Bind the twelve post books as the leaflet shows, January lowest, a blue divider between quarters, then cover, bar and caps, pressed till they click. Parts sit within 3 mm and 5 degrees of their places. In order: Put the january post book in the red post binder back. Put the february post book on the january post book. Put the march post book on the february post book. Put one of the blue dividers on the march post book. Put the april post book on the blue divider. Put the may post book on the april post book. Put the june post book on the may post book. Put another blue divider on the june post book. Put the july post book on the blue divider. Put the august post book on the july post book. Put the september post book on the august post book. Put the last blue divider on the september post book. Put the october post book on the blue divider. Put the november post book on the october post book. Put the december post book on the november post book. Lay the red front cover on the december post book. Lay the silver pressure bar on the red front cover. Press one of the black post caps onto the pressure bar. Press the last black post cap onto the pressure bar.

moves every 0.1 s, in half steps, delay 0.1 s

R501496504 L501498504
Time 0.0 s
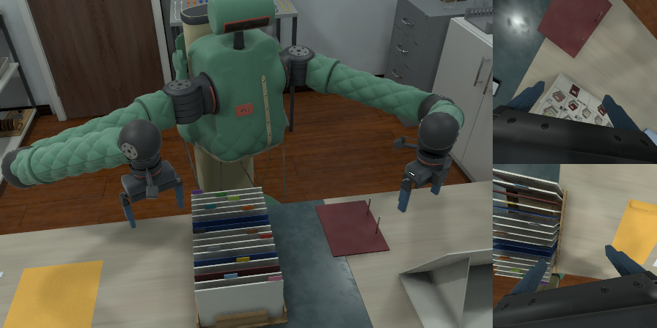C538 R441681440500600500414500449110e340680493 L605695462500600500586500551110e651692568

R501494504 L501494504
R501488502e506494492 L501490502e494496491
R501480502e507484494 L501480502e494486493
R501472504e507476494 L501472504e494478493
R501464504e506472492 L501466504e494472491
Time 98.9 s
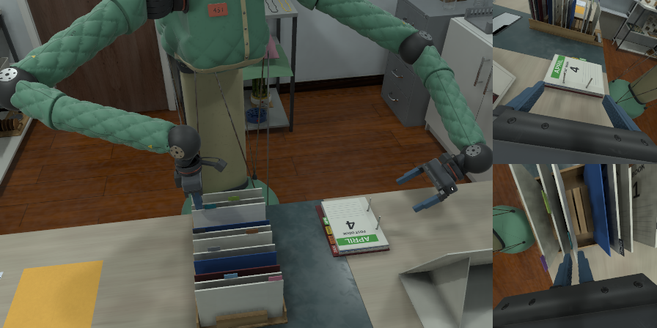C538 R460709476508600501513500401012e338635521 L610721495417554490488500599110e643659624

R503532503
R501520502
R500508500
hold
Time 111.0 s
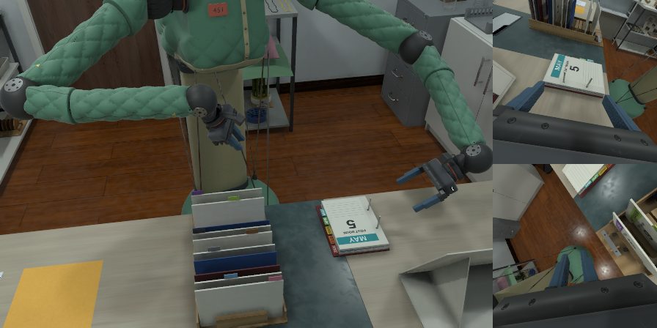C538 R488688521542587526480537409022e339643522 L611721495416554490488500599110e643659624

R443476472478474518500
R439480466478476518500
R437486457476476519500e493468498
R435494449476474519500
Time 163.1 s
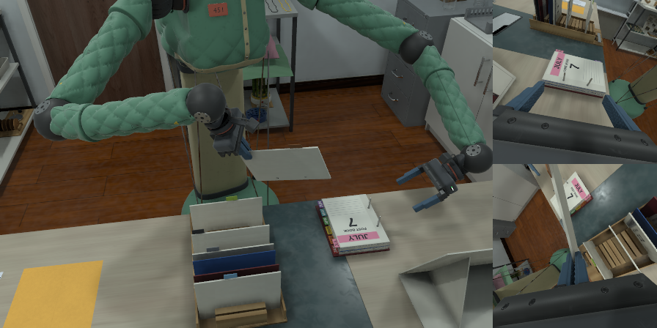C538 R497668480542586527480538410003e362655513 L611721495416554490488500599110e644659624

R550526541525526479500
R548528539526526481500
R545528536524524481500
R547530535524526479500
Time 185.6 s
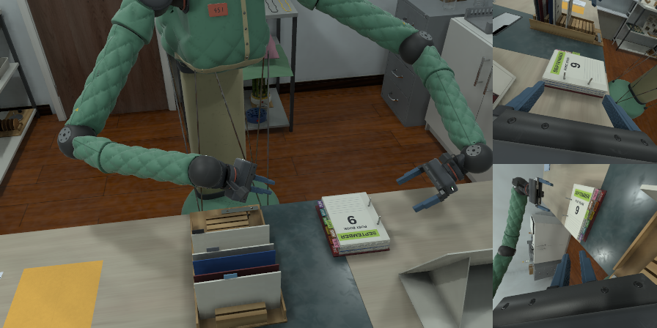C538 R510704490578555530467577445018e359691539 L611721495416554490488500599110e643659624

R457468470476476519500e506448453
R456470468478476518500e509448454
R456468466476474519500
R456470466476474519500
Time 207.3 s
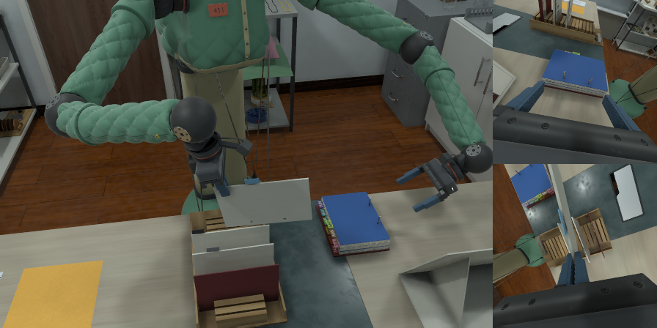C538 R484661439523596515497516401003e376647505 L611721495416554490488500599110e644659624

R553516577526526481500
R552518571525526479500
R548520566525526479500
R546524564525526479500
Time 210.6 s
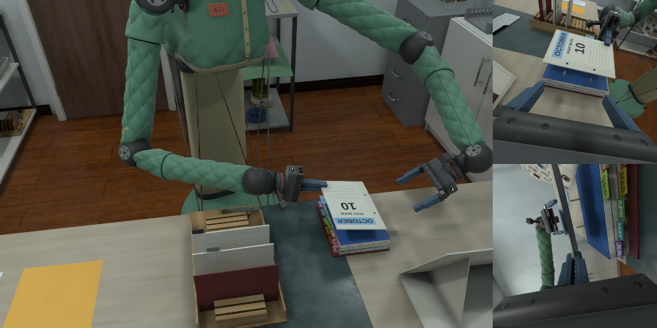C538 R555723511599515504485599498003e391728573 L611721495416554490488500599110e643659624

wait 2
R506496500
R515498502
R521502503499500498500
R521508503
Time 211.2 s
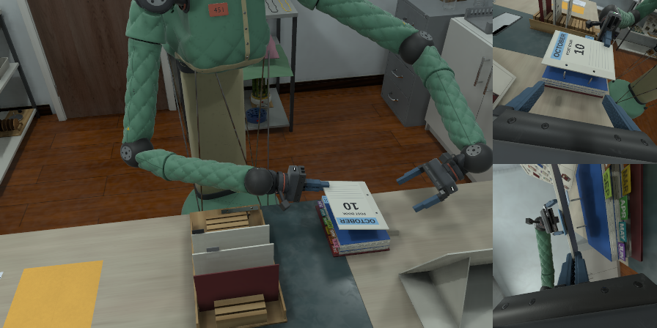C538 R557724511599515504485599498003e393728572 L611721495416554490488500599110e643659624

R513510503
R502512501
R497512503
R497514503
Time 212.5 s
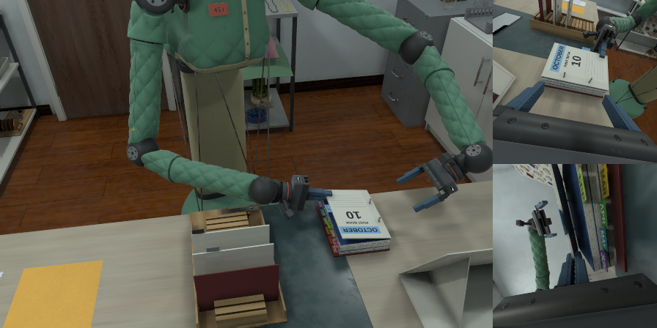C538 R559733512599515504485599498003e397730576 L611721495416554490488500599110e643659624

hold
hold
R492496502
R482496501
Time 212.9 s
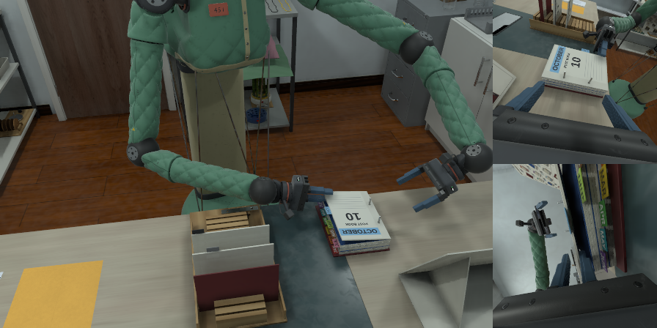C538 R559733512599515504485599498018e397730576 L611721495416554490488500599110e643659624

R465496501
R450496499
R446492498
R451486494
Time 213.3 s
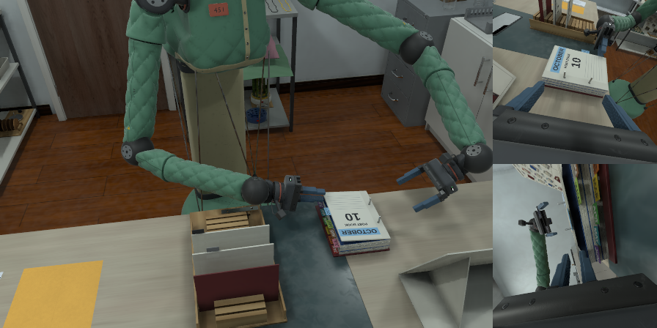C538 R552733511599515503485599498018e392730577 L611721495416554490488500599110e643659624

R453474487498498501500
R450456474495496503500
R441438464489490507500
R434430462485482512500
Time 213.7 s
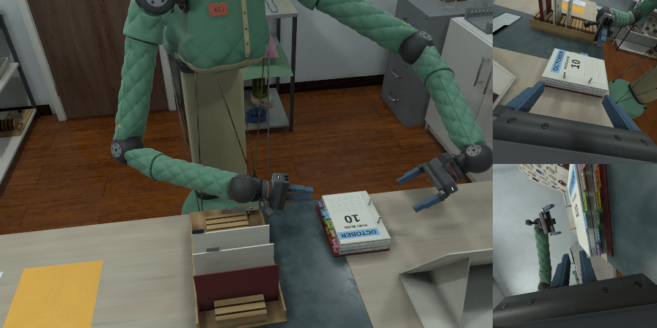C538 R542727508598517505483598495018e383727575 L611721496416554490488500599110e643659624

R434430460479478516500
R438438462477476516500
R445444465477474516500e472436418
R451452470478474518500e480438423
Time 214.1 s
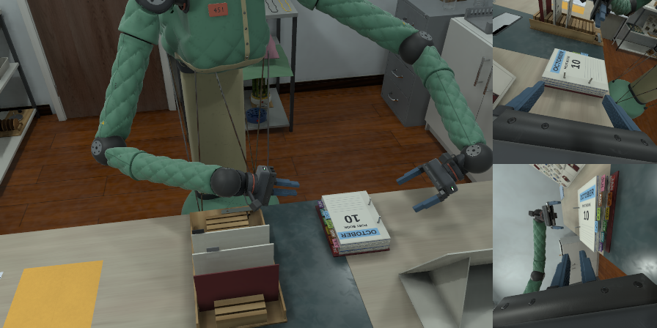C538 R529714499594529516475594478018e373716561 L611721495416554490488500599110e643659624

R450454468476474519500
R454462473476474519500
R453460469476474519500
R456464472476476519500
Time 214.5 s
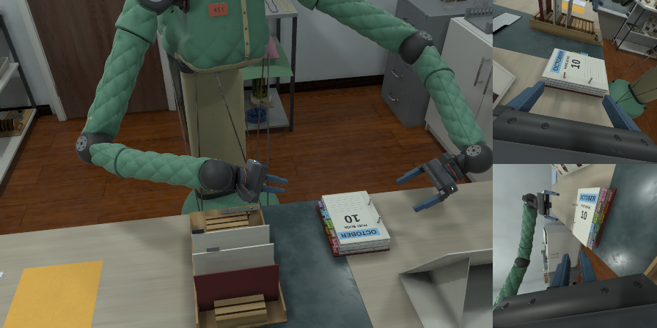C538 R520706493585545526469585457018e367703547 L611721495416554490488500599110e643659624

R456466472476476519500
R455466470476474519500
R457468470478474518500
R457470470478476518500
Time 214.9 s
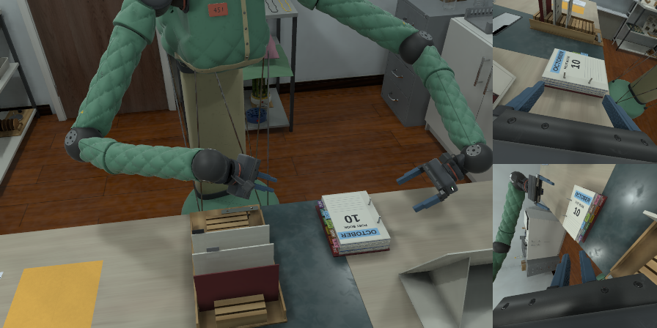C538 R511699487573560532468572438018e365692536 L611721495416554490488500599110e643659624

R457472470478476518500
R456470468476474519500
R456472468476474519500
R453470465476476519500
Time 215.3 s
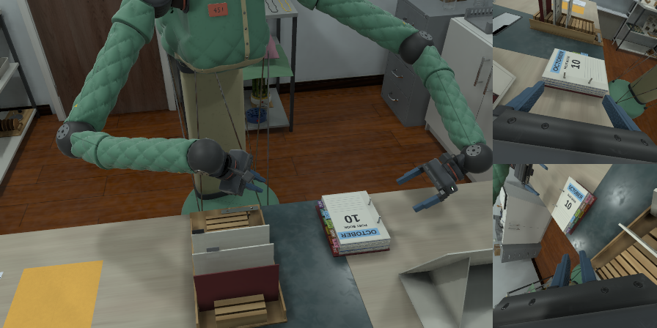C538 R502694480559574532472556422018e364682528 L611721495416554490488500599110e644659624

R456474466475476517500
R455474462475476517500
R452474461476476519500
R449474456476476521500
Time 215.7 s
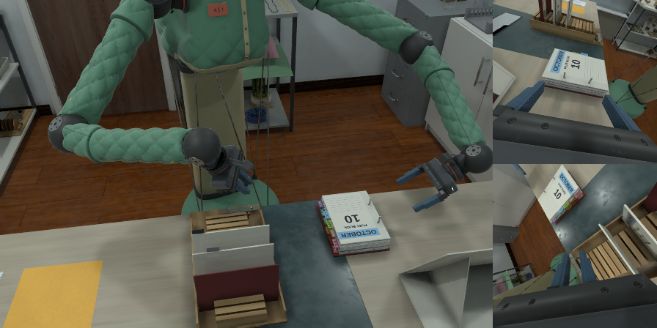C538 R493689472544586527480539410018e363672522 L611721495416554490488500599110e644659624

R448476454476474519500
R448478452476474519500
R445480446476476519500
R439484440476476519500
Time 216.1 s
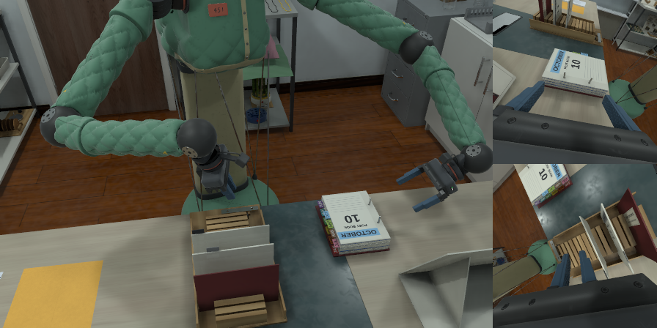C538 R483685462527594518494521402018e362663517 L611721495416554490488500599110e644659624

R437494432478476518500
R433506425478478518500
R437520426481482515500
R448534435484486510500
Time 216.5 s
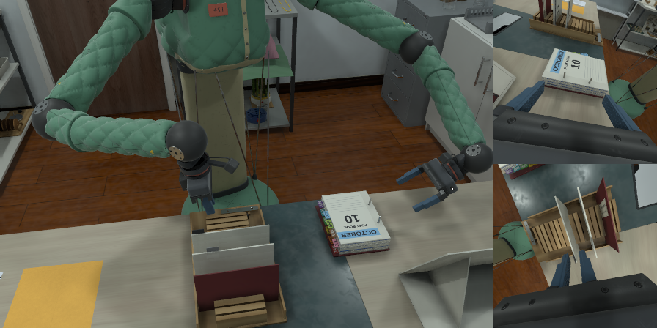C538 R470685447513599507508506400018e360655515 L611721495416554490488500599110e644659624

R463540452489490507500
R475538467e511502495
R487526483
R494514493
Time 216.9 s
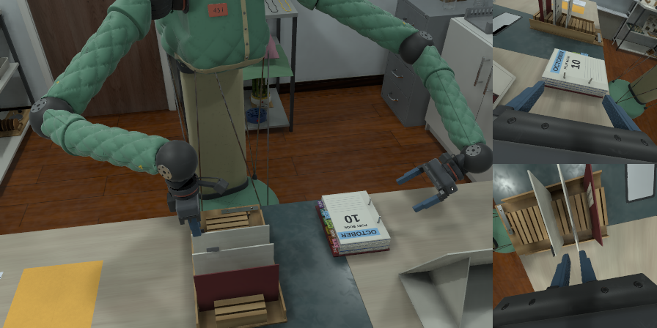C538 R463693437509600502514501401018e359654515 L610721495417554490488500599110e644659624

R498506501
hold
hold
hold
hold
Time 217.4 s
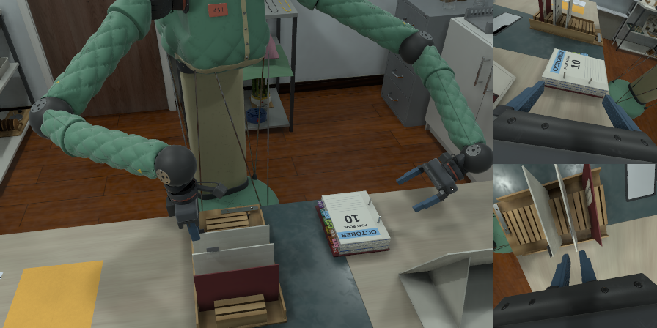C538 R462695437509600502514500401018e359654515 L610721495416554490488500599110e644659624

hold
hold
R501496504
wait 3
R501510502500500500494
R502524501
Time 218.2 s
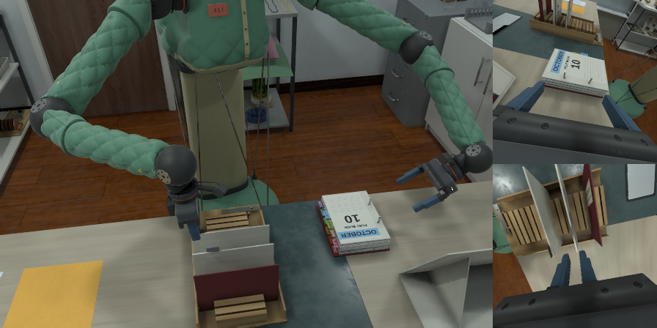C538 R463695437509600502514500401018e359654515 L610721495416554490488500599110e644659624

R505544503498498501500
R505556503
R505562505
R505552503
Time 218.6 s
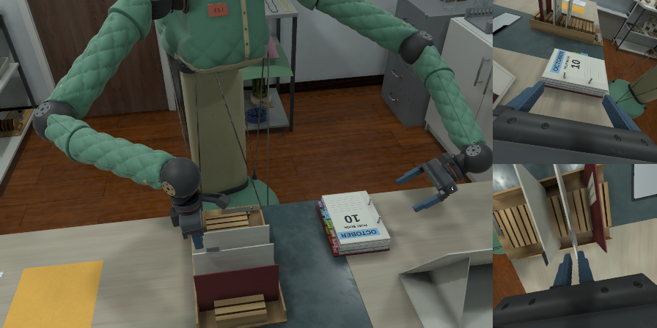C538 R464705437508600501515500401012e360658516 L611721495416554490488500599110e644659624

R503548503
R502544501
R502530501
R501518504
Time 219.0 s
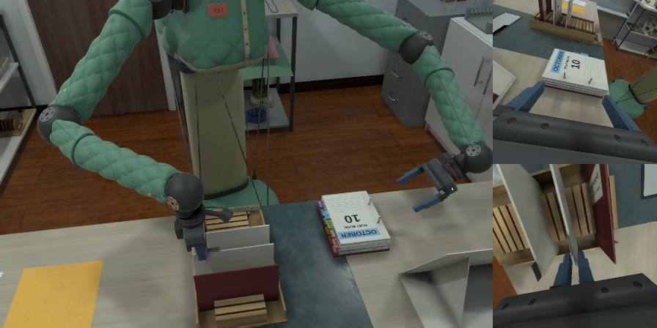C538 R465715437508600501514500401012e361662517 L610721495417554490488500599110e644659624

hold
R499500502
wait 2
R501496502500500500488
hold
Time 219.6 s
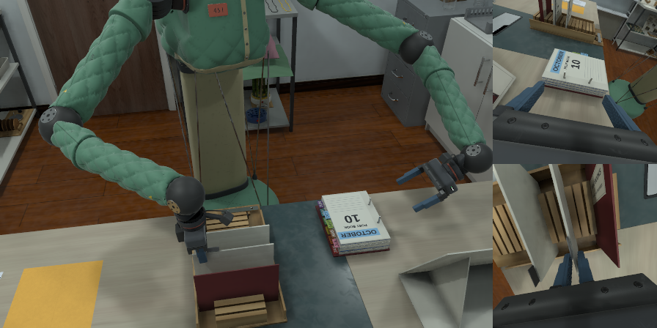C538 R465717437508600501514500401012e361663518 L611721495416554490488500599110e644659624

hold
hold
R499490502
R498480501
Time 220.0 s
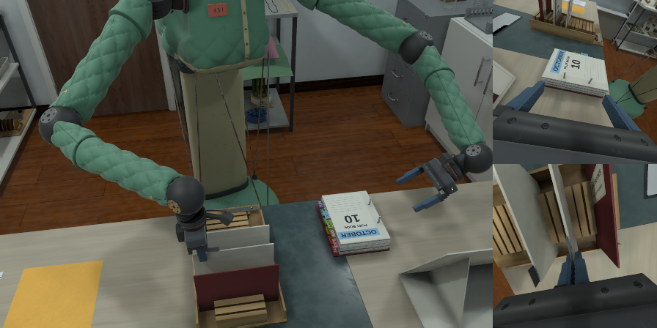C538 R465717437508600501514500401003e361663518 L610721495416554490488500599110e644659624

R498456501
R501430502
R501404502
R501390502
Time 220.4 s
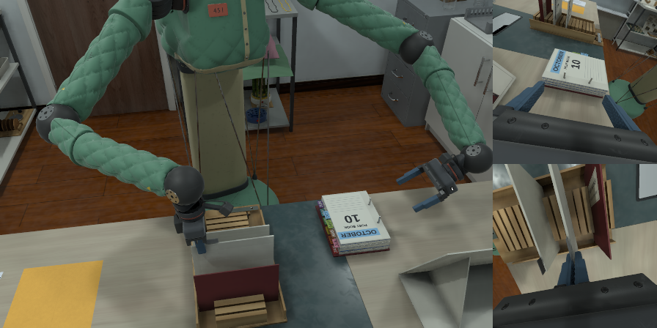C538 R465707437508600501515500401003e361660517 L610721495416554490488500599110e644659624

R499382502e512458476
R499382502
R502386506
R512402513503502497500
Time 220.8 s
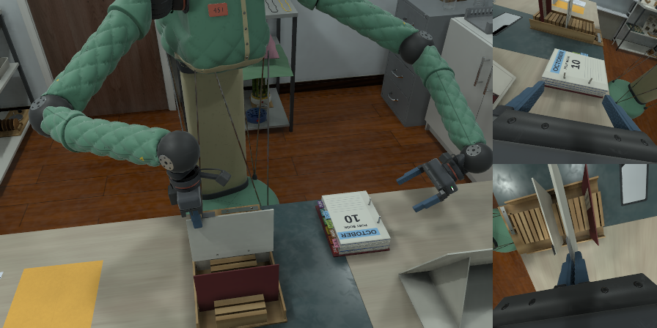C538 R465684437508600501515500401003e360651513 L611721495416554490488500599110e644659624

R526408528505506495500
R544426550511510493500
R560440569515514488500e537502484
R573460580521520484500e527492485
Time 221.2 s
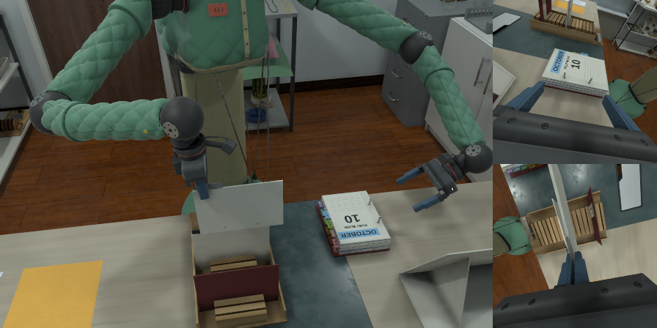C538 R472667444512599505509504401003e363647510 L610721495416554490488500599110e644659624

R575478582522524482500e524500490
R572494576524526481500e528524497
R564506570526526481500e528542503
R561514567527526478500
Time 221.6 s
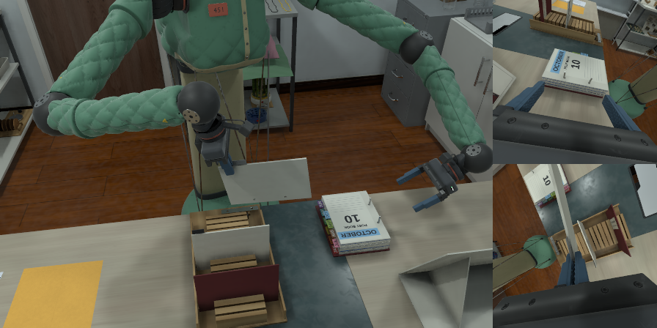C538 R487663460526595517494519402003e366648509 L611721495416554490488500599110e644659624

R558518561525526479500
R554520556525526479500
R551522553526526481500
R548524547524526481500e523568525
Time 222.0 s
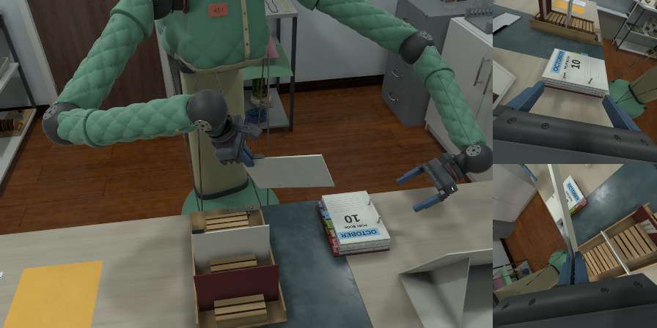C538 R498668472543586527480538410003e367658512 L611721495416554490488500599110e644659624

R548526547524526479500e522574529
R547528546525526479500
R544528542525524479500
R544530542525526479500
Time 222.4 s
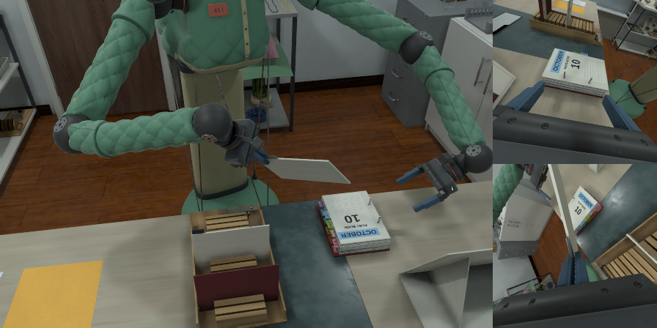C538 R509673481559574532471557423003e369670518 L611721495416554490488500599110e644659624

R541530539524526479500
R541532539524526481500
R543534536524524481500
R543536536524526481500
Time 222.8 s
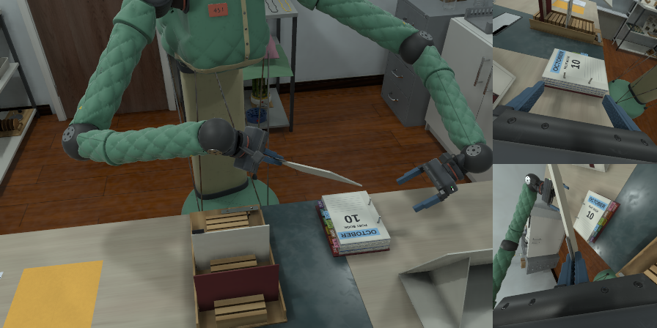C538 R518680489574559531467573440003e369683526 L611721495416554490488500599110e644659624

R543540536524526479500
R540538535524526479500
R542544534525526479500
R544546534524526479500
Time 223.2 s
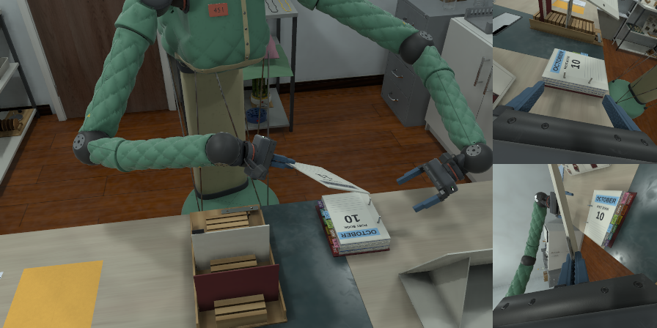C538 R527689496586543525469586460003e370696537 L611721495416554490488500599110e644659624

R545552536524526481500
R547556535524526481500
R551564536524524481500
R555572537522524482500
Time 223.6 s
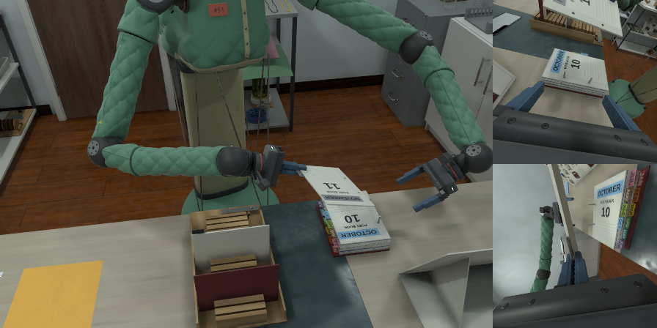C538 R537701503595528515475595481003e374709550 L611721496416554490488500599110e644659624

R557576537518520483500
R556576533513516486500
R548564525510512491500
R538550517
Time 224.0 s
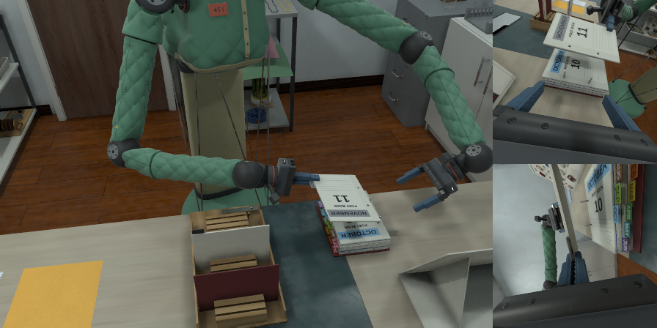C538 R549716510599516505484599496003e383723566 L611721496416554490488500599110e643659624

R526534512
R516520504
R507506502
R501500502
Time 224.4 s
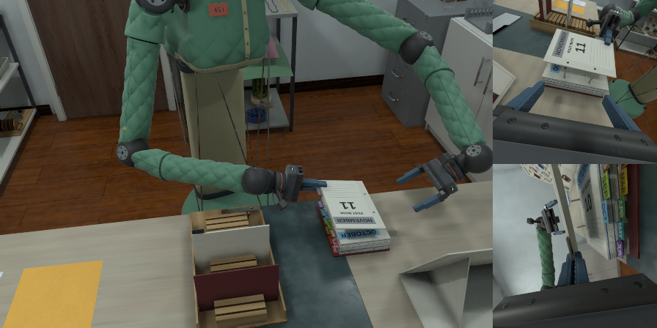C538 R554723511599515503485599498003e389726571 L611721495416554490488500599110e643659624

hold
hold
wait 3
R496496499
hold
